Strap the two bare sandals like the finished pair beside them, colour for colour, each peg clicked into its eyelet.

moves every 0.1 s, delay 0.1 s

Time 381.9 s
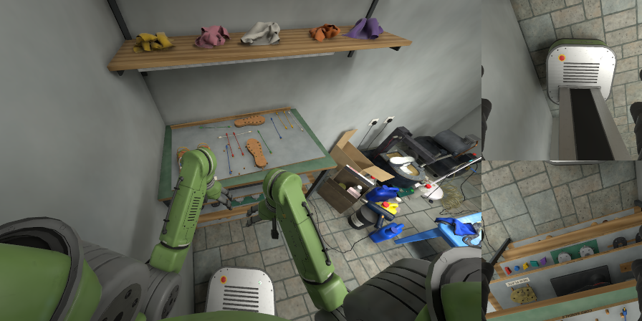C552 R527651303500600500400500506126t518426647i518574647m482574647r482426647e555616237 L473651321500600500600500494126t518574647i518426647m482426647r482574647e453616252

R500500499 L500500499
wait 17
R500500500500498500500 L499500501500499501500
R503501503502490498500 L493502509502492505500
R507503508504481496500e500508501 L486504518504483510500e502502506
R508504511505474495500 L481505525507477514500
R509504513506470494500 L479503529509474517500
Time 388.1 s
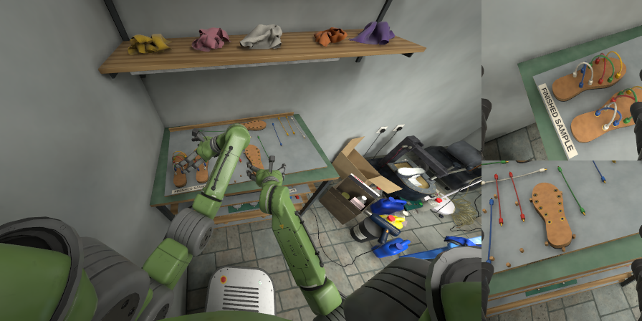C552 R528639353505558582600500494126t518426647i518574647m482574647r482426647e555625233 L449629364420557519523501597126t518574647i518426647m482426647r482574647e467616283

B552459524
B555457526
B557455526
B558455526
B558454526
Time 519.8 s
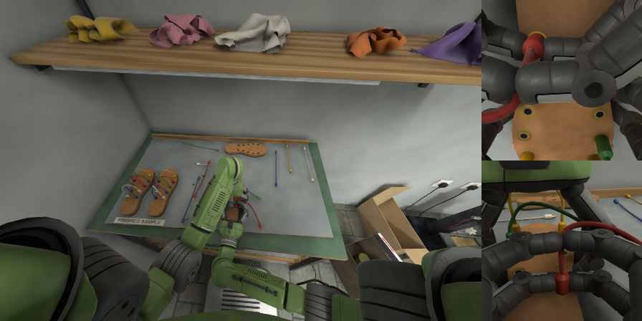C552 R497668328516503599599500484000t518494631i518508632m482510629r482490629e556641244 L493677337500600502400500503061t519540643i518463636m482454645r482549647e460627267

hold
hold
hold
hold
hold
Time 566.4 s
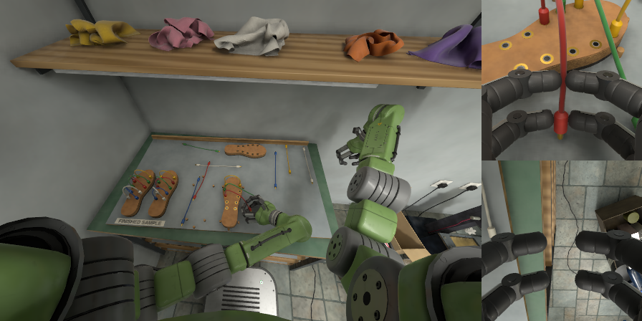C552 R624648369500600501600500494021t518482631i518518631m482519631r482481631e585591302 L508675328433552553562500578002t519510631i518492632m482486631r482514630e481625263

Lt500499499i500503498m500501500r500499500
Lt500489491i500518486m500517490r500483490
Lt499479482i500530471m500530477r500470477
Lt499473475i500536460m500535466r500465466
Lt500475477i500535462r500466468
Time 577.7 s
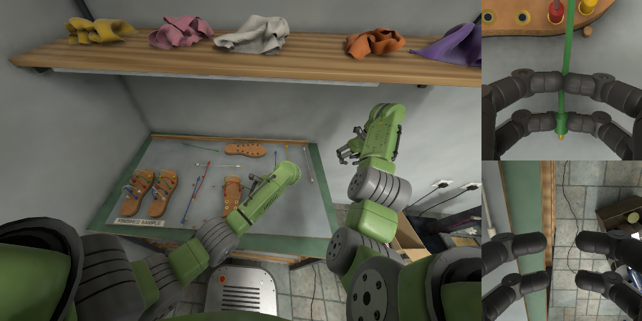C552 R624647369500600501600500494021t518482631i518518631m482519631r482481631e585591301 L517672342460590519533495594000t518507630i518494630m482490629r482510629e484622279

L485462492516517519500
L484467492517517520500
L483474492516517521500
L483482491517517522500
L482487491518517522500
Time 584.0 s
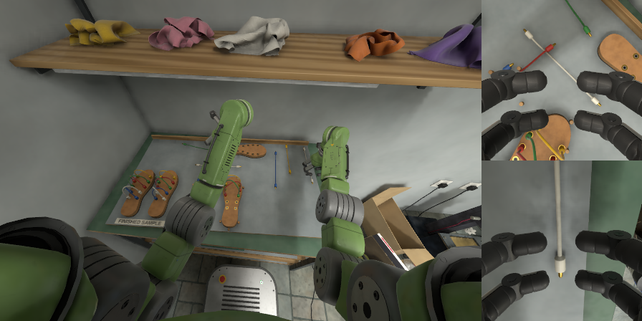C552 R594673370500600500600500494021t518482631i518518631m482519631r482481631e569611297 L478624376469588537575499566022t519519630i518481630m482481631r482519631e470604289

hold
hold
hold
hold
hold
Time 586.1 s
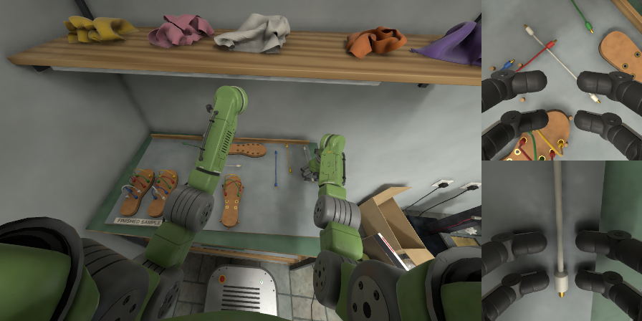C552 R594681368500600500600500494020t518482631i518518631m482519631r482481631e569616295 L477622378472591532575500567022t519519630i518481630m482481631r482519631e470599294

hold
Rt500502500i500497500m500497500r500503500
Rt500504500i500495500m500495500r500505500
hold
Rt500504500i500495500m500495500r500505500 L500499499
Rt500503500i500495500m500495500r500505500
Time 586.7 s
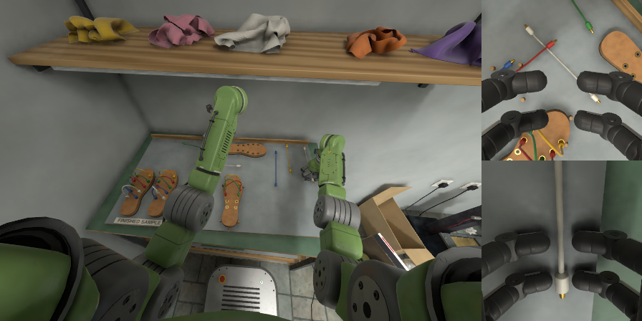C552 R594681368500600500600500494014t518485630i518515630m482515630r482485630e569616295 L477622378472591532575500567022t519519630i518481630m482481631r482519631e470599294

Rt500503500i500495500m500495500r500505500
Rt500503500i500495500m500500501r500500501
Rt500503500i500495500m500501500r500499500
Rt500504500i500495500
Rt500504500i500495500
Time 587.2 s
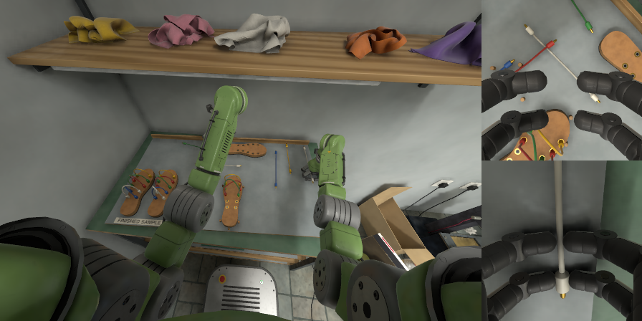C552 R594681369500600500600500494003t518489630i518508630m482513631r482487631e569616295 L477622378472591532575500567022t519519630i518481630m482481631r482519631e470599294

Rt500504500i500495500
Rt500504500i500494500
Rt500504496i500492495m500493496r500507496
Rt500515488i500477482m500477485r500523485
Rt500524479i500467466m500467471r500533471
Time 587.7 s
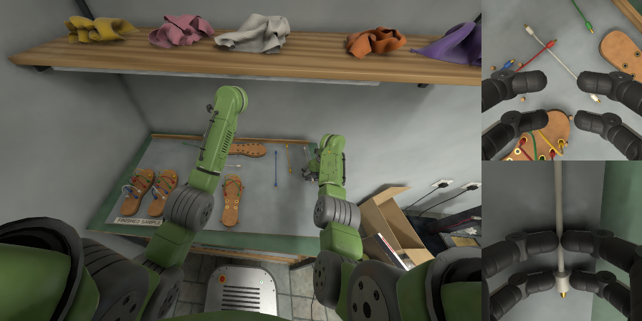C552 R594681369500600501600500494000t518491632i518507632m482513630r482487630e569616295 L477622378472591532575500567022t519519630i518481630m482481631r482519631e470599294

Rt500526477i500465462m500466468r500534468
hold
Ri500465464r500534469
Rt501524479i500465465
hold
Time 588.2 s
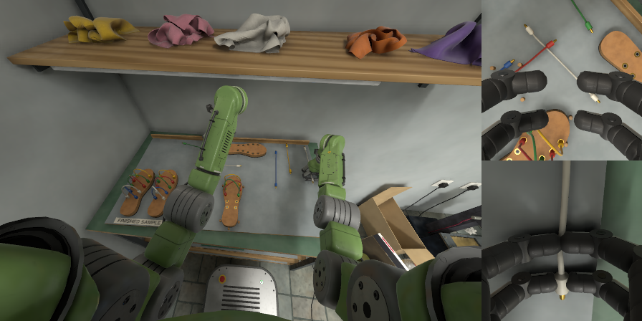C552 R594682368500600500600500494000t518493629i518506629m482510628r482489628e569616295 L477622378472591532575500567022t519519630i518481630m482481631r482519631e470599294

hold
R499495499
R499488499
R495478499503504500500i500465464
R489472497507509499500
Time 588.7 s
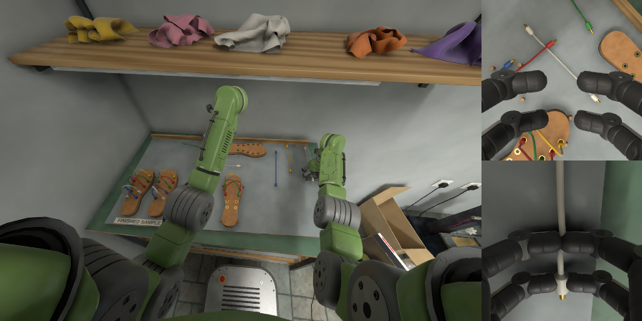C552 R594680368500600500600500494000t519494629i518506629m482510628r482489628e569615295 L477622378472591532575500567022t519519630i518481630m482481631r482519631e470599293

R479471494514516498500
R469471491519521498500
R461473487521524499500
R457474485522525501500
R453477482523525503500
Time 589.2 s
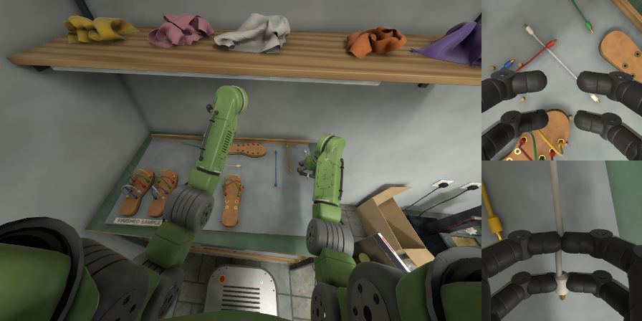C552 R583666366506597525594503466000t519494629i518506629m482510628r482489628e560623278 L477622378472591532575500567022t519519630i518481630m482481631r482519631e470599294

R451478479523523505500
R450479477523521507500
R450480476523520508500
R450482475523519509500
R450483475523517510500
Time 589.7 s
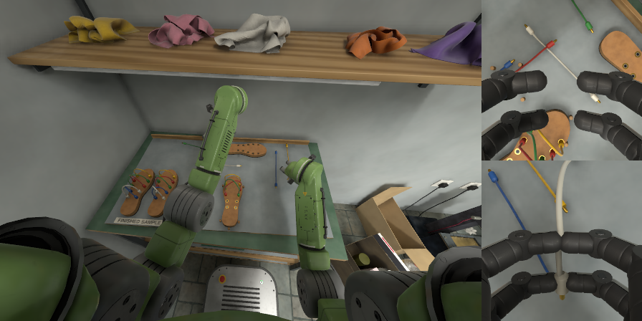C552 R559654356515581557572530438000t519494629i518506629m482510628r482489628e551633250 L477622378472591532575500567022t519519630i518481630m482481631r482519631e470599294

R450484474523516511500
R449485474523515512500t499523480
R449486474524514513500
R449487474526512514500
R451488475526511516500t500523479
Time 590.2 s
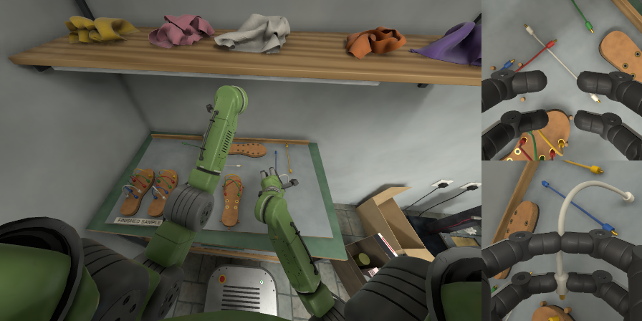C552 R533645344522556580544567441000t519494629i518506629m482510628r482489628e559637234 L477622379472591532575500567022t519519630i518481630m482481631r482519631e470599294

R454489478526509516500
R455490479526508517500t500523479i500465464m500466469
R456492480527506516500
R461497485522503509500
R467504490514500497500t500524478i500465463r500535469
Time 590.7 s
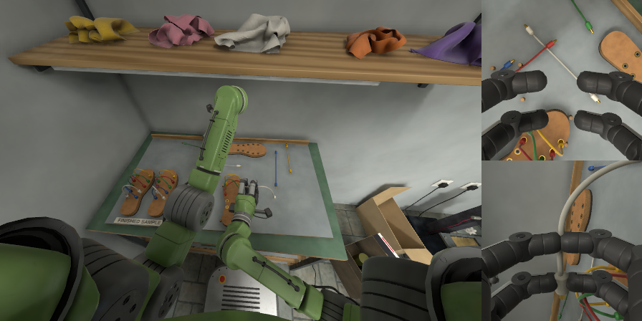C552 R510638333525522594512596475000t518494630i518506630m482510628r482489628e561641240 L477622379472591532575500567022t519519630i518481630m482481631r482519631e470599294

R474513497503496480500t500524477i500464462
R478521502494494466500r500535468
R481526505488494458500t500525476i500463460m500465468
R481527505487494457500
R481527505487494458500
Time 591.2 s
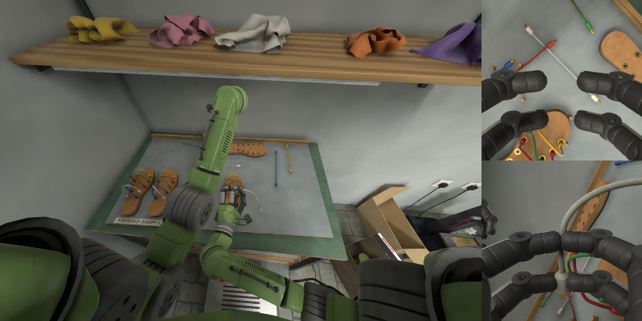C552 R497646332524509597549585480000t519494631i518506631m482510628r482489629e554643244 L477622379472591532575500567022t519519630i518481630m482481631r482519631e470599294

R481527505488495461500
R485524505491497467500
R489521504495498472500
R492517502497499473500
R494513501497499473500
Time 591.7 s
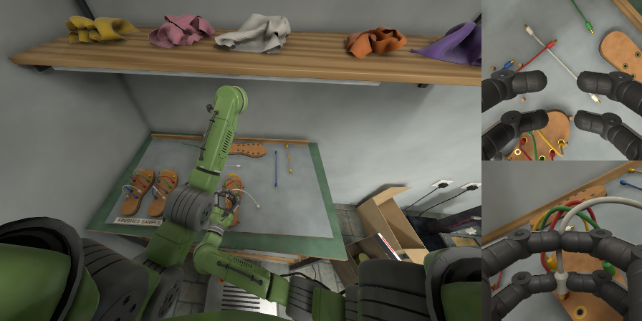C552 R489659335524510596591533474000t520493630i518506631m482510629r482489629e545643247 L477622378472591532575500567022t519519630i518481630m482481631r482519631e470599294

R496508500498500478500
R498504499499500484500
R499502499t498526477
R500500499
R500499499500500500500
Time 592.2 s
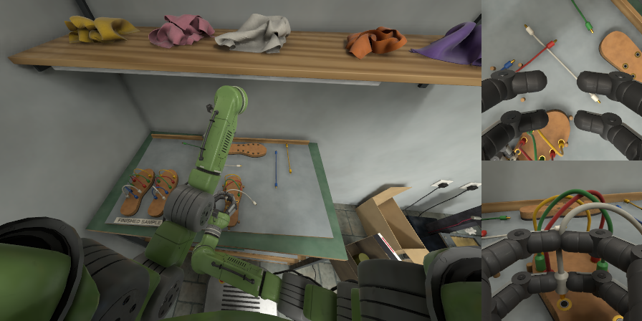C552 R487663336527504596596500473000t519493630i518506631m482510629r482489629e540643249 L477622378472591532575500567022t519519630i518481630m482481631r482519631e470599294

hold
hold
hold
hold
Rt500526476
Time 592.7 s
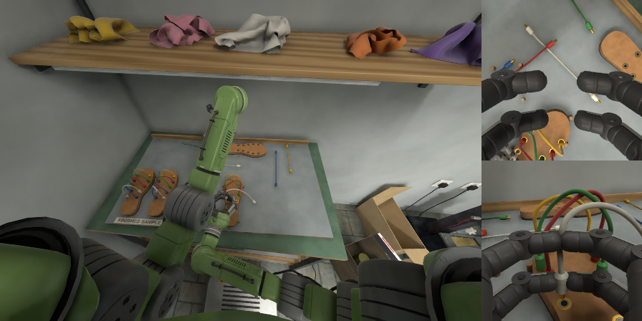C552 R487663336527504596596500473000t519493631i518506631m482510629r482489629e540643249 L477622379472591532575500567022t519519630i518481630m482481631r482519631e470599294

hold
hold
Rt499526475
Rt499526474i500463458
hold
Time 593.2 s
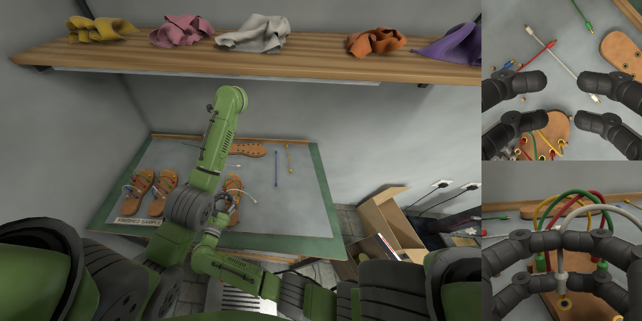C552 R486663336527504596596500473000t520494632i518507632m482510629r482489629e540643249 L477622378472591532575500567022t519519630i518481630m482481631r482519631e470599294

R501501499r500536467
R502502500
R502505500
R502507500m500465467
R501509499501500501500
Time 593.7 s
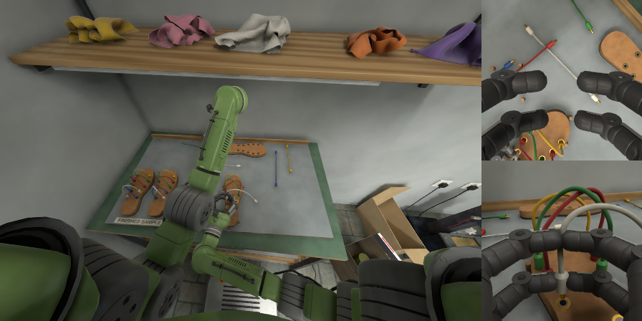C552 R487664336527504596596500473000t520493631i518507632m482510629r482489629e540643249 L477622378472591532575500567022t519519630i518481630m482481631r482519631e470599294

R501510499
R501513499
R501513500
R502514500499500499500
R501513501
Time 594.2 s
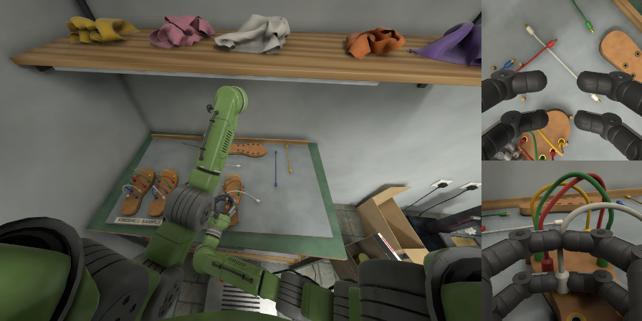C551 R487668336526503596596501474000t520493632i518507632m482510629r482490629e539644250 L477622379472591532575500567022t519519630i518481630m482481631r482519631e470599295

hold
R502512500
hold
hold
R502512501
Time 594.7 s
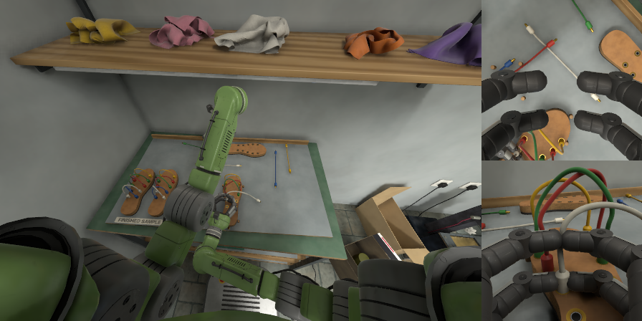C551 R486668337526503596597501474000t520493632i518507632m482511629r482490629e538644251 L477622379472591532575500567022t519519630i518481630m482481631r482519631e470599296

R502512502
R502513502
hold
R502514501
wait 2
R502507501t498523477i500465463m500466471r500532471
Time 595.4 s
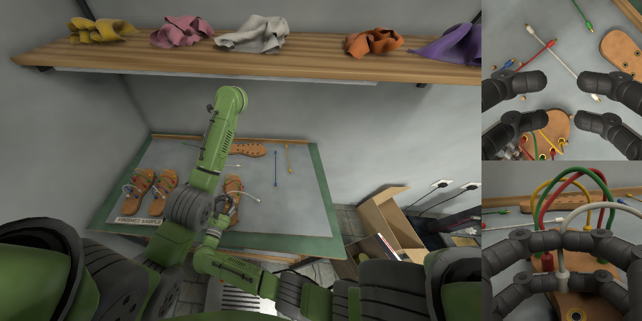C551 R486668337526503597597501474000t520493632i518507632m482511629r482490629e538644251 L477621379472591532575500567022t519519630i518481630m482481631r482519631e469599296

R502502501t499511488i500480481m500480486r500519486
R502500502t499495497i500502496m500500499r500500499
Rt499489500i500512499m500508502r500492502
Rt499488500i500515500m500509502r500490502
Rt499490501i500515501m500509502r500490502
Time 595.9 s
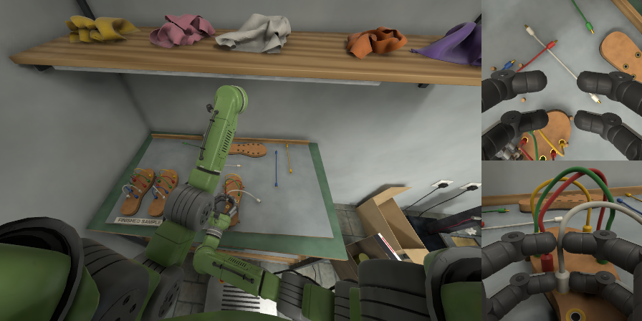C552 R487668336526504596596500474009t519486630i518511630m482514629r482486630e540643249 L477622379472591532575500567022t519519630i518481630m482481631r482519631e470599295

Rt500497501i500506501m500504501r500495501
Ri500500501m500501500r500499500
R500500498t500502500i500498500m500499500r500502500
Ri500498500
Rm500499500
